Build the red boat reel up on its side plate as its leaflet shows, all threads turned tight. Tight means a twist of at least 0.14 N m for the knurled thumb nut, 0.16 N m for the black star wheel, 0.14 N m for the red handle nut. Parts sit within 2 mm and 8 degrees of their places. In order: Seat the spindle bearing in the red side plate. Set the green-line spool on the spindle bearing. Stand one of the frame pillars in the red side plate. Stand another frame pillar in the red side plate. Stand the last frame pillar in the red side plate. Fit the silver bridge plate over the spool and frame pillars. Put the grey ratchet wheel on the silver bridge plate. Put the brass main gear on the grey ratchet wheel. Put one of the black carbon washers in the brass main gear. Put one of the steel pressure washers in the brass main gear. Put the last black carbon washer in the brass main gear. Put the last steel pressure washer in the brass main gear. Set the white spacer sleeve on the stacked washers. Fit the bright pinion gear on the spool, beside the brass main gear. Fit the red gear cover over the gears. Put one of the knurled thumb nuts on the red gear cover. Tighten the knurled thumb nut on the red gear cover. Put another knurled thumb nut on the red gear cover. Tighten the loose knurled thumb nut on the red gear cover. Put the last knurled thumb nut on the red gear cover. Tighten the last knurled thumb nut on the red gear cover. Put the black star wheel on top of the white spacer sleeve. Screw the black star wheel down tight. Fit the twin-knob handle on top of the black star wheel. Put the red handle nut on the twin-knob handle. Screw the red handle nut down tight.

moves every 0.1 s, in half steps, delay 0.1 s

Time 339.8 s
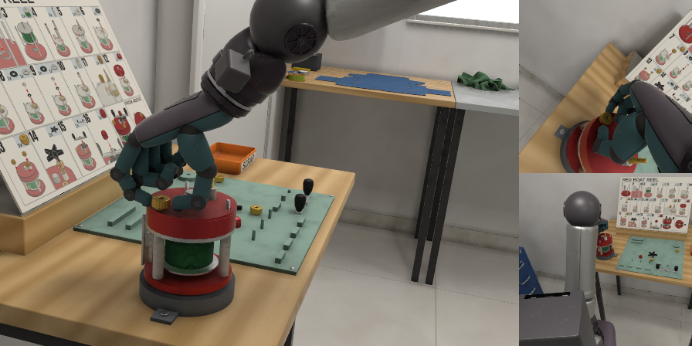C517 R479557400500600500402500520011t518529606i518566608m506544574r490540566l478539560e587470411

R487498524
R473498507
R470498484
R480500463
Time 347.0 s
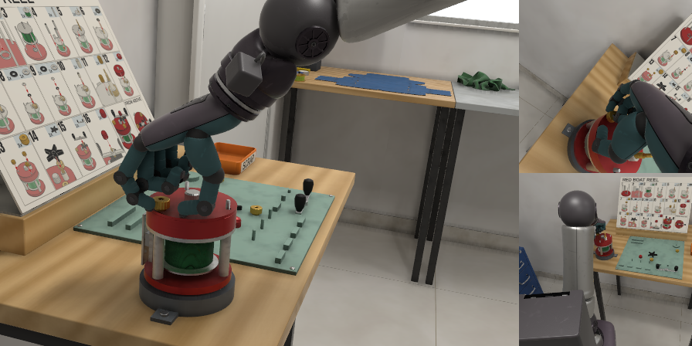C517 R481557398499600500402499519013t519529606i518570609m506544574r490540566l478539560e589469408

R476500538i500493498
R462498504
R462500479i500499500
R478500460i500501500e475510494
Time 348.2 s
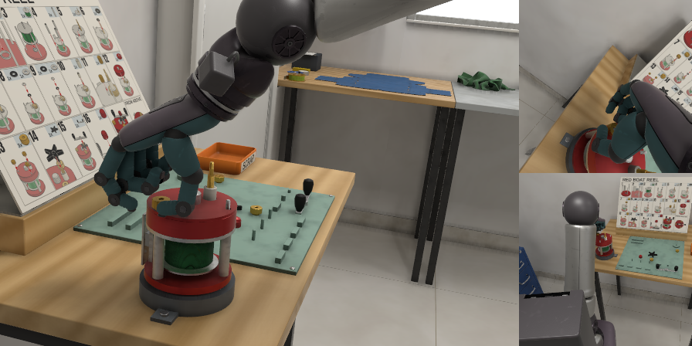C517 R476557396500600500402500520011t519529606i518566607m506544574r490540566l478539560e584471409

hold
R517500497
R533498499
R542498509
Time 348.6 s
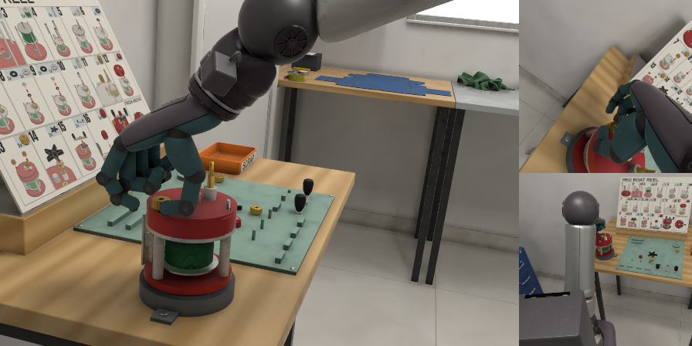C517 R477557396500600500402500520011t517529606i518566607m506544574r490540566l478539560e584471409

R541498527
R524500541
R507500555
R488500554i499496499
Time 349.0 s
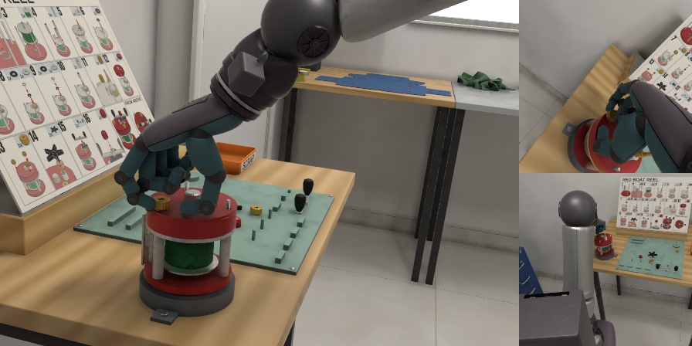C517 R481557397499600500402499519013t517529606i518570608m506544574r490540566l478539560e589469409

R473502544i499493499
R462498504
R462500479i500499500
R478500460i500501500
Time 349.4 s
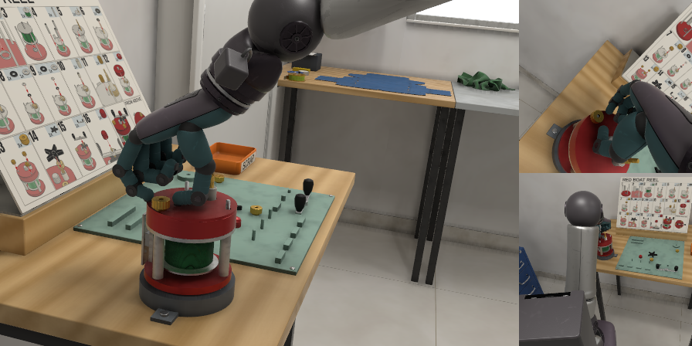C517 R477557404500600500402500520011t517528606i518565608m506544574r490540566l478539560e587470411

R497498452
R516498456t504501500
R528498466t508501500
R528498492t508502499
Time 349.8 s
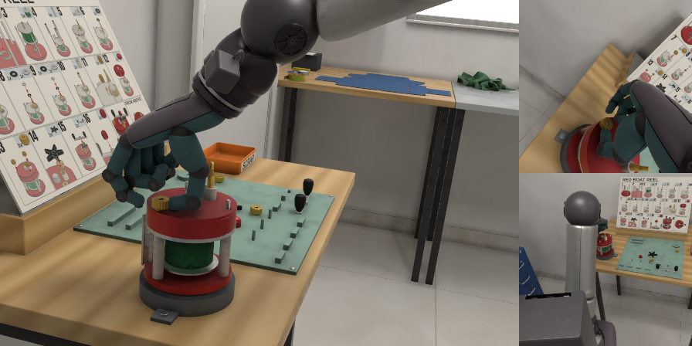C517 R477557398500600500402500520013t515527607i518566608m506544574r490540566l478539560e585471410

R523498520t502501499
R508498525t499500500
R497498520
R494500511
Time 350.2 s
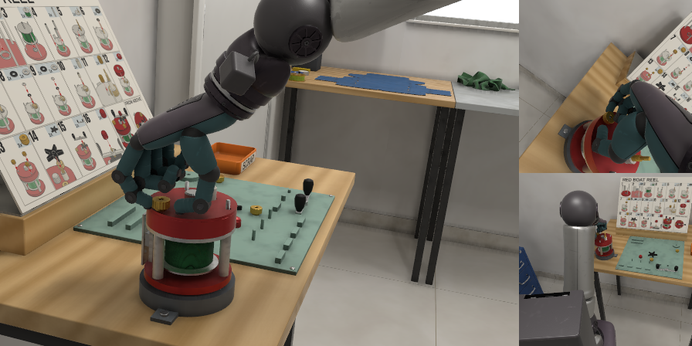C517 R479557399499600500402499520012t518528606i517567608m506544574r490540566l478539560e588470409

Ri500499500
hold
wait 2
R500498500500470500500
R499498499500446500500t500505500i501495500
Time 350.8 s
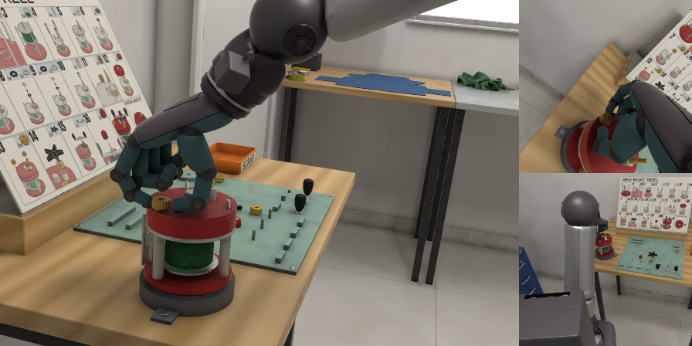C517 R479557400500600500402500520012t518528607i517566608m506544574r490540566l478539560e587470409

R499496501500446500500
Ri501495500
Ri500500499
Rt500501498i500495498
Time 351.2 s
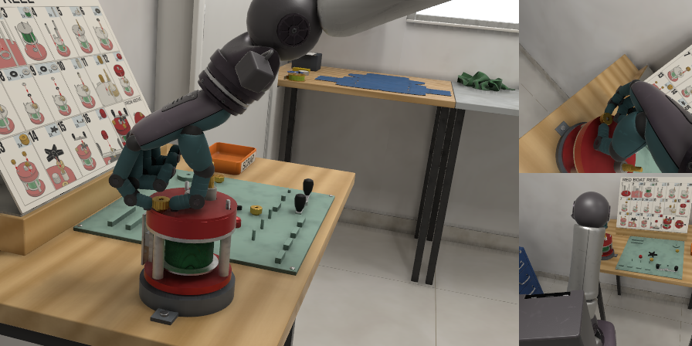C517 R478557400500600500400500496006t518532607i518562608m506544574r490540566l478539560e587471417

Rt501511493i502487492m500500497r500500498l501500498
Rt502519488i504480487r500500497
Rt503521488i505479486m500500497l501501497
R503496500500502500500t503522487i505478486m500500497r500500497
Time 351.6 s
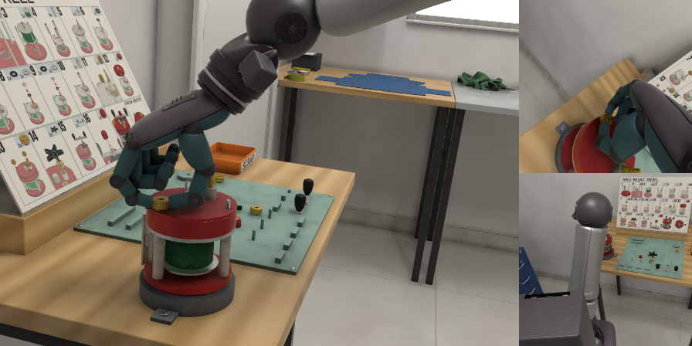C517 R478557400500600500400500494004t518533605i518560607m507544572r490540564l479539558e587472418

R503496500500516500500m500500497r500500497l501500497e503496486
R503496500500532500500m500500497l500500498
R504496501500546500500m500500497r500500497l500500498
R504496501500552500500m500500497l500500498
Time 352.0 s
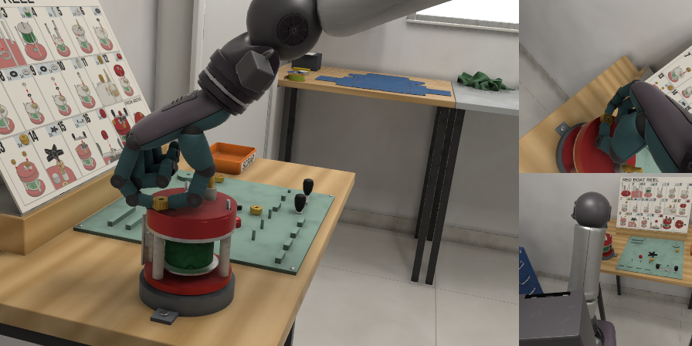C517 R478557400500600500400500500003t517534606i518560607m507544568r490540561l479540555e587471416

R504496501500554500500
R504496501500554500500m500500497r500501498l500501498
R504496501501544501500
R504496501501534501500
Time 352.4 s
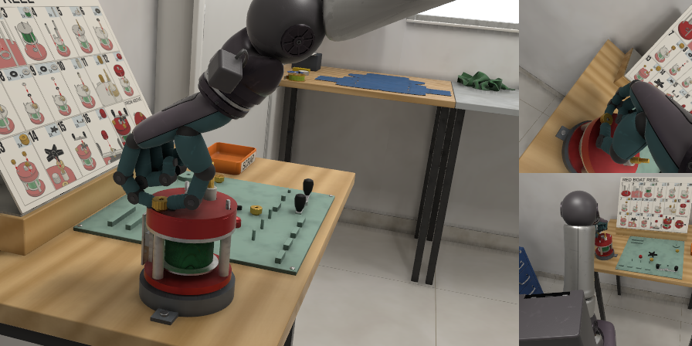C517 R479557400500600500404501527003t516534606i518560607m507544565r490540559l479540553e586470408

R504496501501526501500m500501499r500501498l500501499
R503496503500522500500
R503498503500520500500
R503496503500518500500r499502499l500500499
